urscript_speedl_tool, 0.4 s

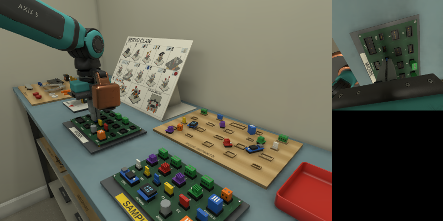R -229 271 618, 0 100 0, 76 0 66, 2. Camera 313, 0 38 93, 100 0 0

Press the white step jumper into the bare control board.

speedl(in_tool([-0.001, 0.000, -0.001, 0.01, 0.01, 0.00]), a=5)
rq_move(220)
